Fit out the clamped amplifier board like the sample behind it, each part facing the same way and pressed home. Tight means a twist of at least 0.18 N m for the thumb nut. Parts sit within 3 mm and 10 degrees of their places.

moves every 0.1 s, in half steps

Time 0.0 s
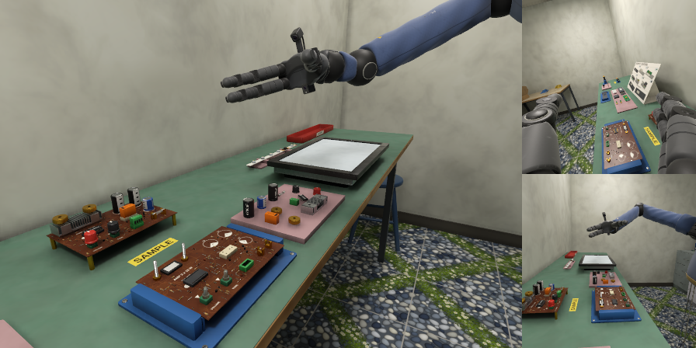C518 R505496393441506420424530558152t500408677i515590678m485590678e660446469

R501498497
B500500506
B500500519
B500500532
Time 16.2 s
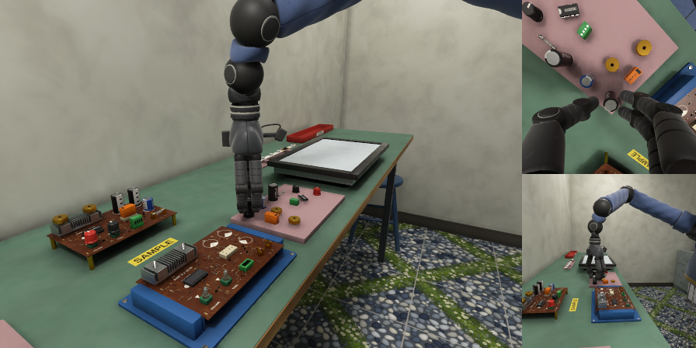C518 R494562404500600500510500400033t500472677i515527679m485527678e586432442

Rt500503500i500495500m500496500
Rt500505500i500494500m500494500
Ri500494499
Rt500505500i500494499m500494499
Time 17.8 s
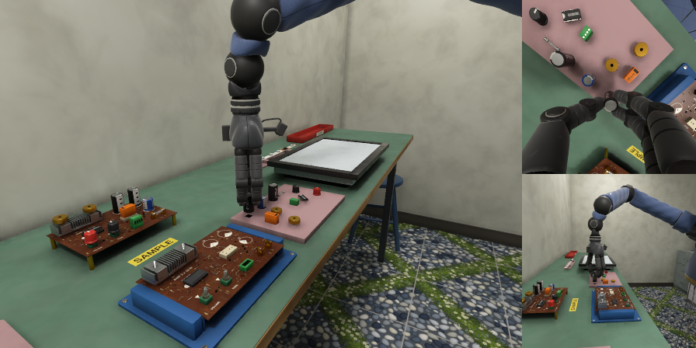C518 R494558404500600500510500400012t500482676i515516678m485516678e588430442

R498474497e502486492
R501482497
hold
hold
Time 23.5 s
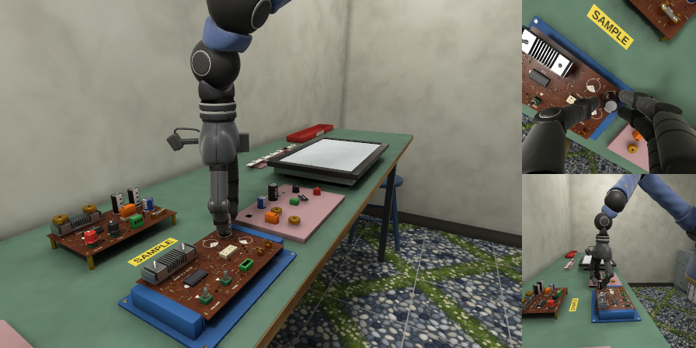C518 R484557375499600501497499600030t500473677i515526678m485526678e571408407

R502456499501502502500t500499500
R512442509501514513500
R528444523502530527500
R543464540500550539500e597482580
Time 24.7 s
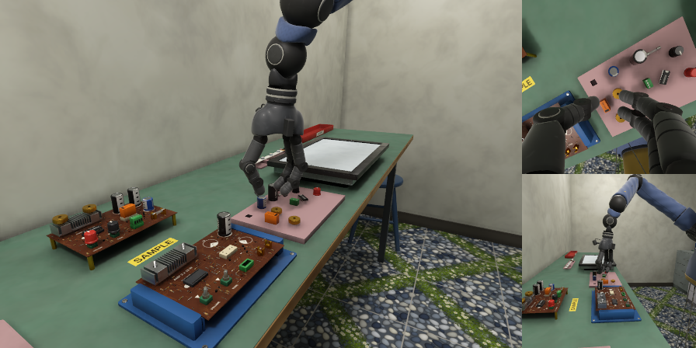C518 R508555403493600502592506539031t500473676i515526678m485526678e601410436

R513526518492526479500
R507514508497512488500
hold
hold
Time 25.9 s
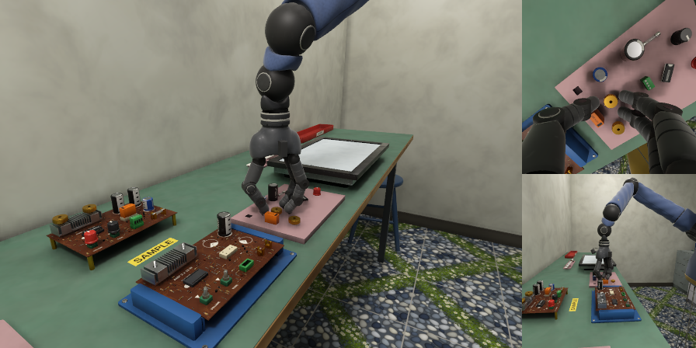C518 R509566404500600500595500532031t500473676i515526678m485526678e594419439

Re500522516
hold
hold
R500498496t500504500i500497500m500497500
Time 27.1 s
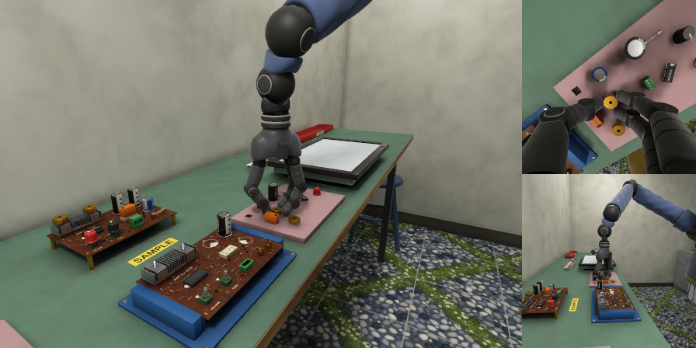C518 R509567404500600500595500532018t500479677i515521678m485518678e595421441

Rt500501500m500501500
Rt500505498i500496499m500498499
Rt500510497i500493498m500495498
R499496498t500512496i500491497m500492497
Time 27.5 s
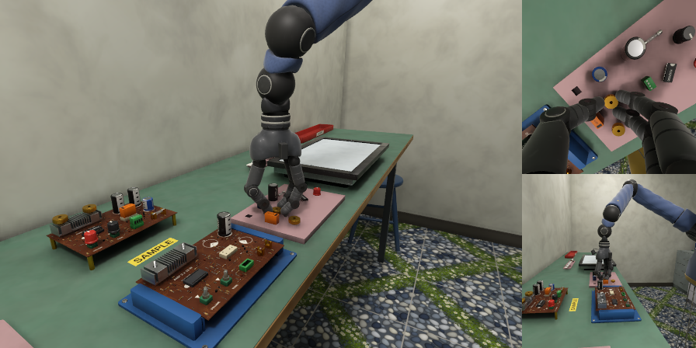C518 R509567404500600500595500532014t500482676i515520678m485517677e594421441

R499488498t500506498i500494498m500495498
R501476497t500506498i500493498m500495498
R501468497
R501466497
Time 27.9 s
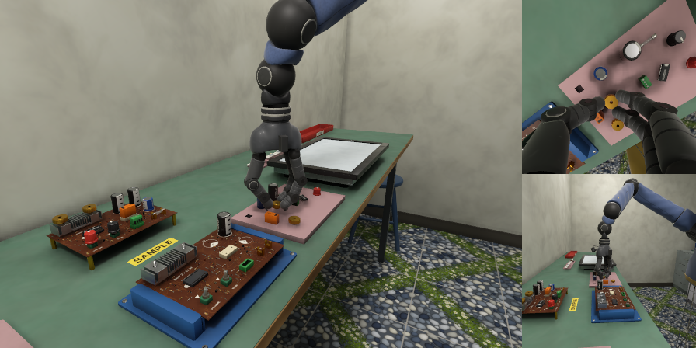C518 R509562404500600500595500532013t500482676i515520678m485516677e596419440

R501476497
hold
hold
hold
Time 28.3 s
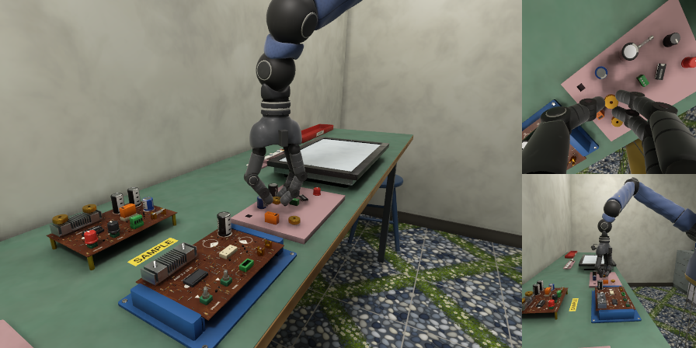C518 R509560404500600500595500532013t500482676i515520678m485516677e597418440

R491476485500486500500
R478454467500468500500
R458450441500440500500e467460445
R444462422502418499500m500496499e444462426
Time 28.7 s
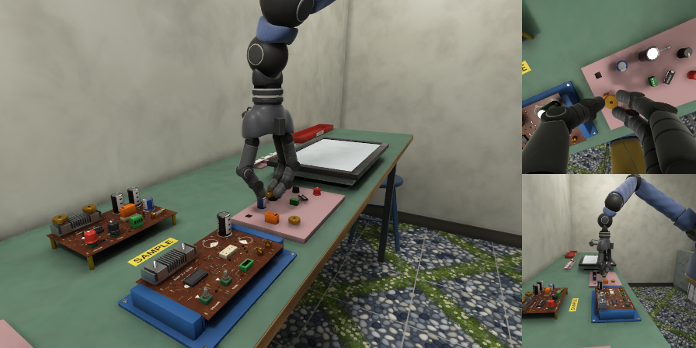C518 R503553396500600500581500559013t500482676i515520678m485516677e594412434

R432472410502406499500t500507497i500492497m500495498e433466416
R434478409499404498500t500509497m500494498e435474415
R434482409499402498500t500510496i500491497m500493498e437478414
R435486411500402500500e438482412
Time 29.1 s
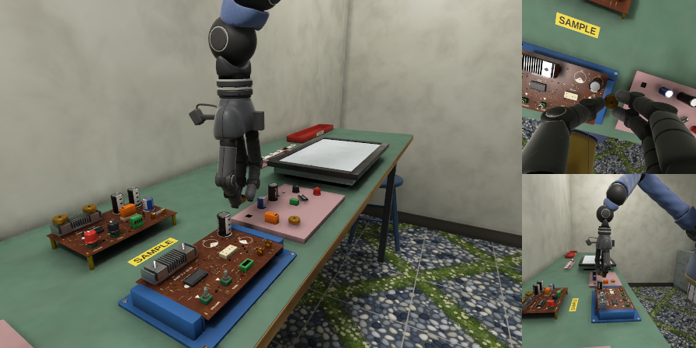C518 R490549378501600500524500597013t500482676i515520678m485516677e581406415

R434490409500402500500i500491497e438484409
R434494409499404498500e441490405
R437502414499410498500e444496407
R445506424498418501500e451500418
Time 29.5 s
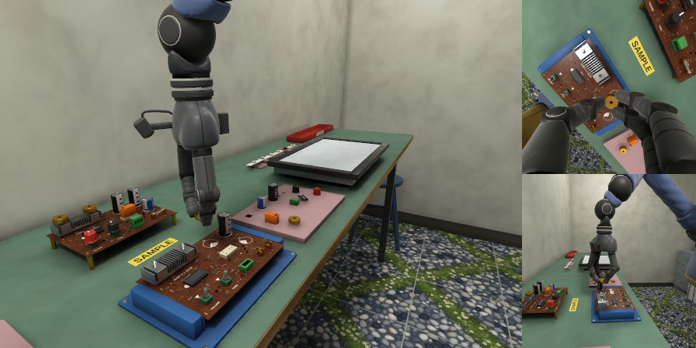C518 R476549360501600500458500591013t500482676i515520678m485515677e568402394

R459512443498438501500
R476518463498460501500
R488514484499480503500
Rt500508497i500492497m500495498
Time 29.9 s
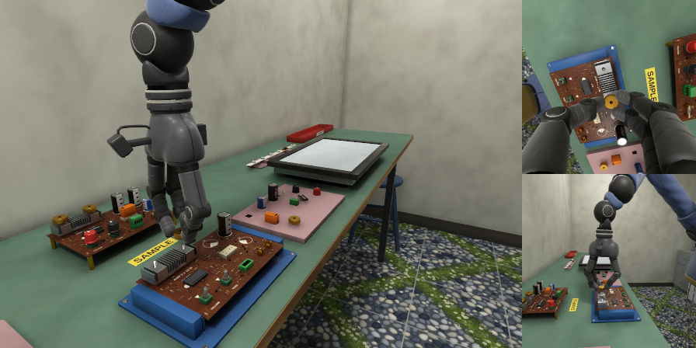C518 R471552353500600500435500576013t500482676i515520678m485515677e562403384

Rt500506498i500493498m500496499
hold
hold
hold
R500506500
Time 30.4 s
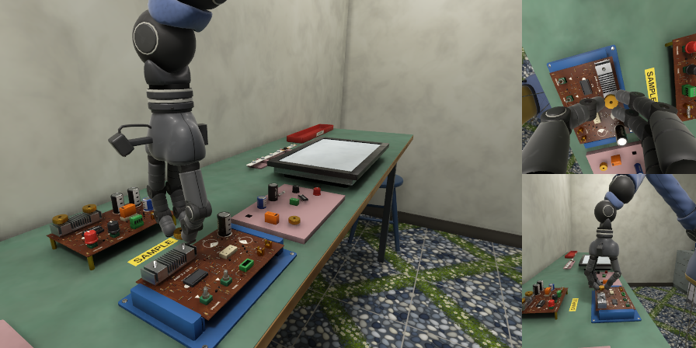C518 R471552353500600500436500577013t500482676i515520678m485516678e562403384

R500512500502500499500
R500512500
R501508497500508500500
R501506497500546500500
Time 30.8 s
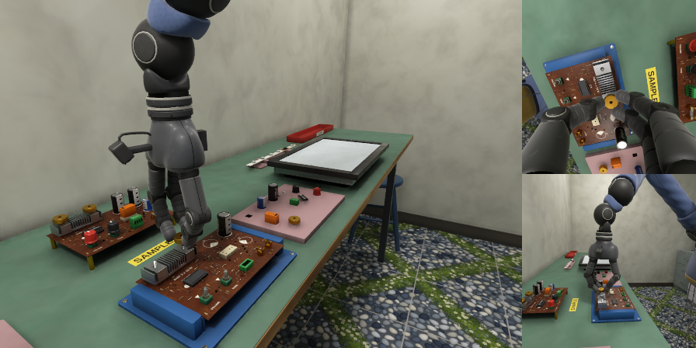C518 R471554353500600500437500578013t500482676i515520678m485516678e561405385

R500506496500586500500
R498506497499606503500
R498504497499608503500t500509497i500492498m500494498
R498500497501608502500t500510496i500491497
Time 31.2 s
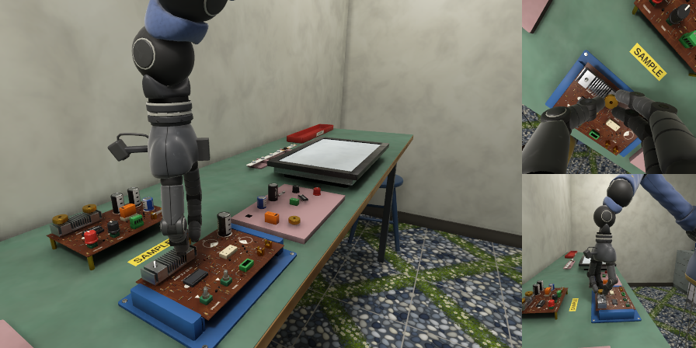C518 R470556353500600499500501600013t500482676i515519678m485516678e559413395

R497500495501608502500m500493497
R497500495501608502500e488544535
R496498498500608500500
R497498499500608500500
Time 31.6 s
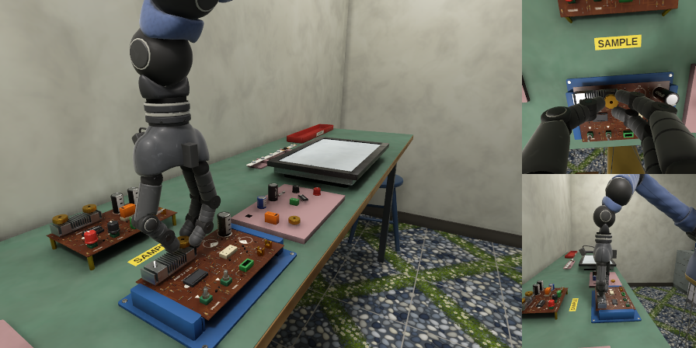C518 R470556353500600500571500571012t500482676i515519678m485515677e557422402

R497498499501608502500
R499498498501608502500e491544528
R500498500501608502500
R500498500501608502500
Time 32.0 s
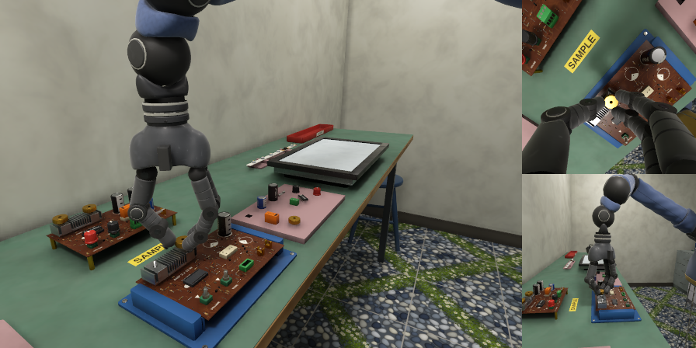C518 R469556354500600500600500500012t500482676i515519678m485515677e556431409

R500500500501606502500e491544524
R502500499499604503500
R502498499499604503500e493538520
R503498501500604500500
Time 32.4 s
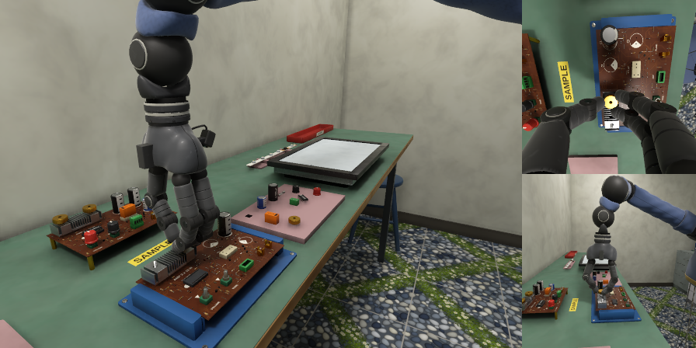C518 R469556355499600500572501431012t500482676i515519677m485515677e555439415

R502498499500602500500
R503498498500602500500
R503498498501604502500e495536515
R505498497501604502500
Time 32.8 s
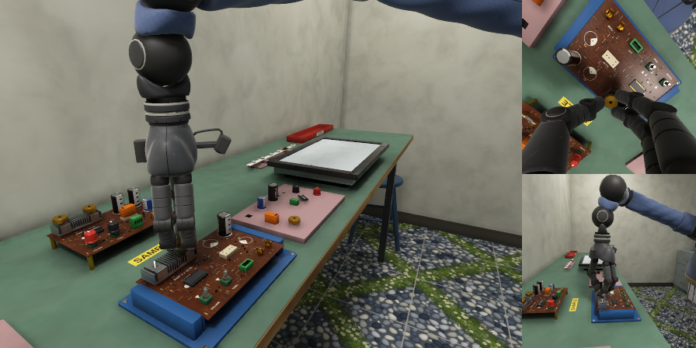C518 R469556355500600500507500400012t500482676i515519677m485515677e554446418

R505498497499604503500
R505500497498598501500e496532512
R504498495498592501500e499500498
R506498494500590500500e500488493
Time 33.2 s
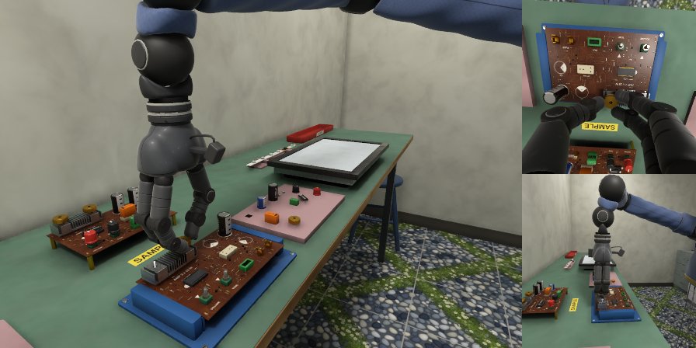C518 R470556355500600500440500420012t500482676i515519677m485515677e553450420

R506498494501588502500e497504499
R505498492501588502500e497512502
R505498492498590501500e502494499
R505498492498596501500e499500498
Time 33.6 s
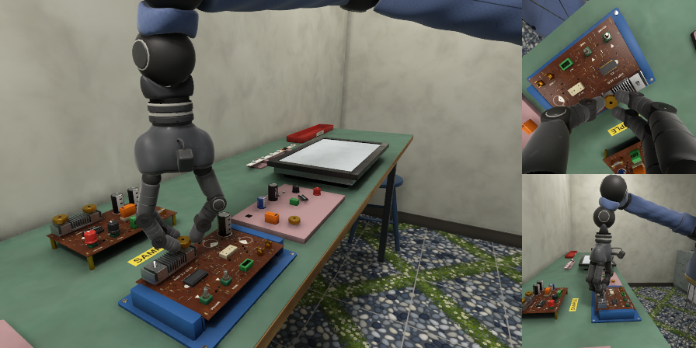C518 R471556355500600500404500473012t500482676i515519677m485515677e554450420

R504498491498594501500e496518505
R502500492500562500500
hold
R501498495
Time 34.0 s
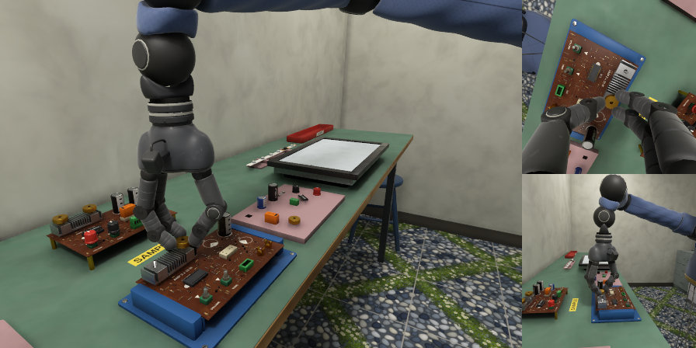C518 R471556355501600500402501518012t500483676i515519678m485516677e553451420

hold
Rt500506498i500493498m500495499
Rt500502499i500497499m500498499
Rt500499500i500501500m500501500
Rt500498500i500502500m500502500
Rt500497500i500503500m500503500
Rt500497500
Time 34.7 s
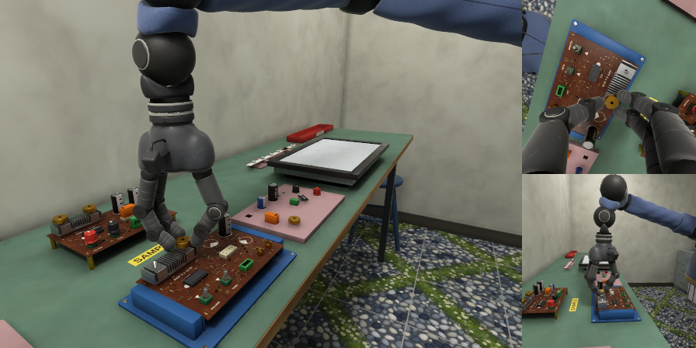C518 R471556355501600500402501517018t500480676i515523678m485519678e553451420

Ri500502500m500502500
hold
R500496496i500499500m500501500
R500482496e505474492
R501468497500494500500t500503500i500496500m500501500e512448486
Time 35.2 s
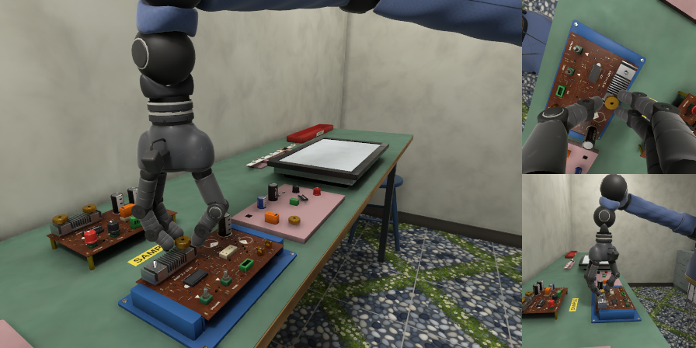C518 R471555354501600500401501517021t500478676i515523678m485521678e553450419

R501470497500460500500i500495500e511446484
R499484498500422500500t500503500i500495500e508460486
R498494501500402500500t500503501i500495500e505466485
R499498503501398497500t500503501i500495500
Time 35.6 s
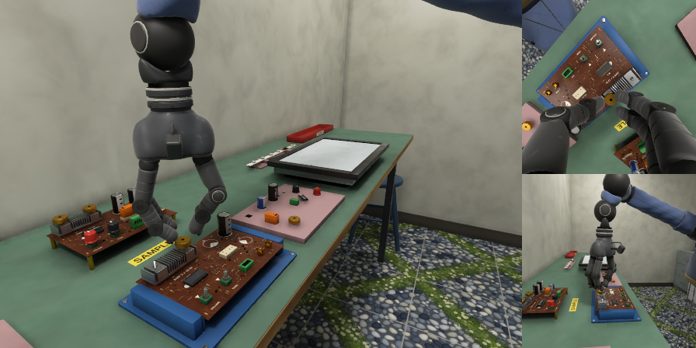C518 R471551354500600500404500471015t500482676i515518678m485521678e556439416

R498498501501398497500t500504500i500495500
R497496499499398498500t500505500i500495500e506468483
R500496500499396498500t500505500i500495500
R500498500500398500500t500505500i500495500m500501500
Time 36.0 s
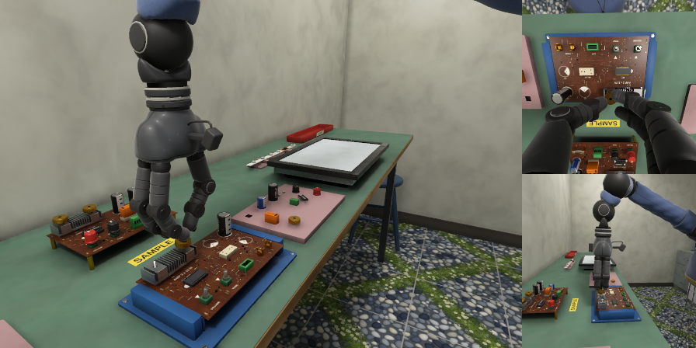C518 R470551355500600500449500414007t500487677i515512678m485521678e557432412

R497498499500398500500t500505500i500495500e504466476
R497498499502396499500t500506497i500496498m500496499
R496496498502394499500t500502500i500498500m500499500
R498498497499394498500i500499500m500496500e503466470
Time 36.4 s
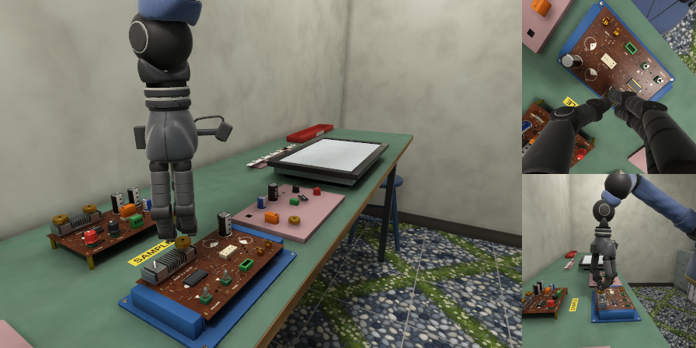C518 R470551355500600500521500402000t500493675i515508677m485520677e558424407

R496498498499394498500m500497501
R498498497500394500500i500499500
R498498497502392499500m500496500e505464462
R500498496502392499500m500495500
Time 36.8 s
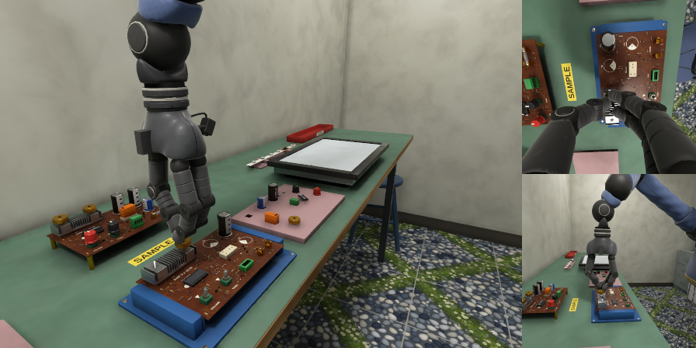C518 R469551355500600500583500445000t500492677i515507678m485517678e559416399

R500496496500390500500m500495500e504462456
R500496496499390498500m500495500
R501498497499390498500m500495500
R501500495499388498500m500495500e503470451
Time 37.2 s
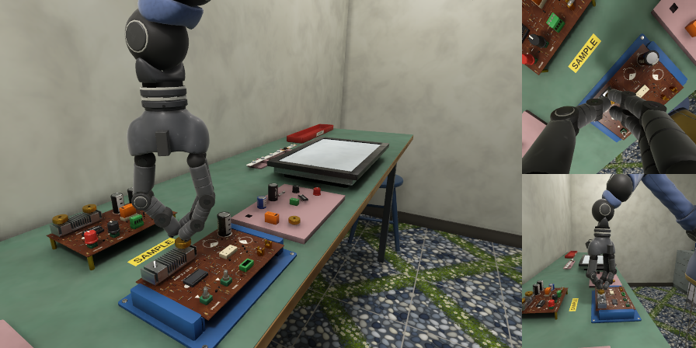C518 R469551354500600500598500521000t500492677i515507678m485511678e560408390

R502498496500388500500t500508497i500494498m500495498
R504496495502388499500t500519490i500485493m500487493
R503496498500388500500t500523487i500481491m500484491
R503498498499388498500t500518490i500484493m500487494e501474443
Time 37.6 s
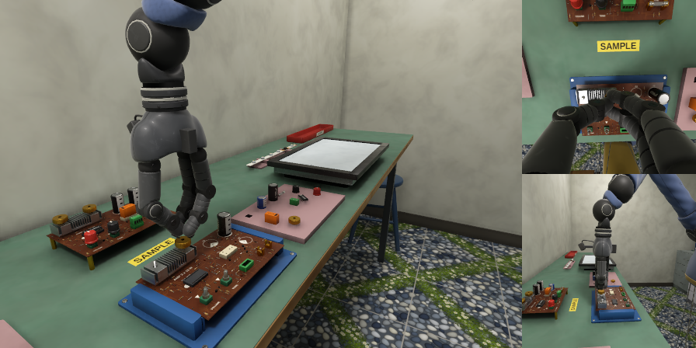C518 R469551353500600500552500586000t500496675i515505677m485506676e562401378

R504498500499398498500i500485493e501484462
R503496498500408500500t500511494i500490495m500493497e498496485
R503498498500414500500t500505497i500495498m500498499e499506510
R504498500500416500500t500500499i500499499m500501500e497504502
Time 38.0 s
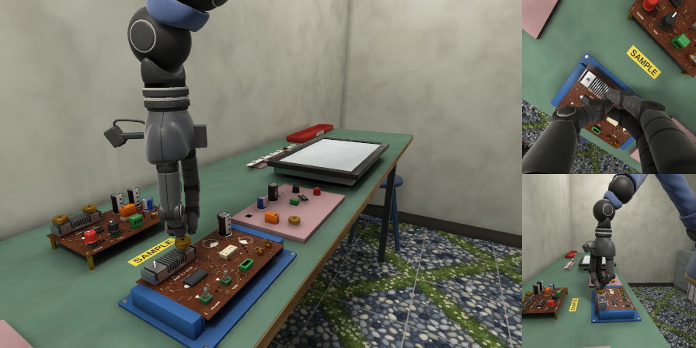C518 R470551353500600500485500599000t500496675i515505677m485506676e563398373

R504498500501416497500t500497500i500501500m500504501e497506507
R503496498502426499500m500503501
R501498497500456500500
hold
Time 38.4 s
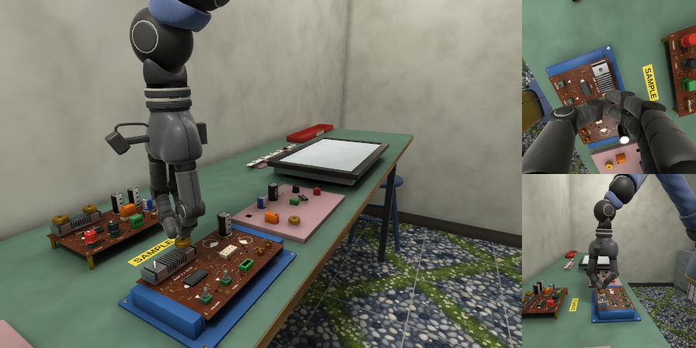C518 R471551353500600500440500580000t500493675i515506677m485509677e563397372

Rm500499500
hold
hold
R502508499e490516515
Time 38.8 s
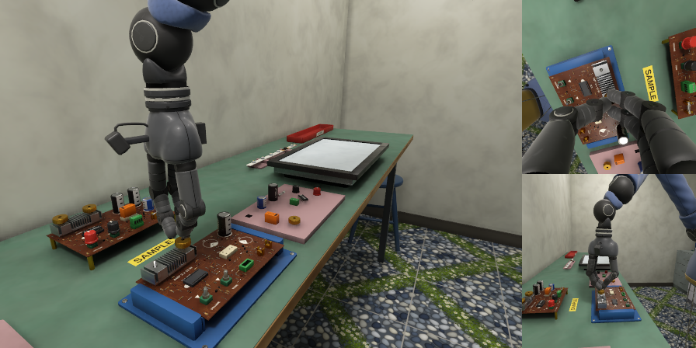C518 R470551353500600500440500580000t500493675i515506677m485509677e563397372

R502520499e485524525
R502522499t500501500e484526528
R501516497500508500500e488524526
R500516496500544500500t500512494i500491496m500491496e486534539
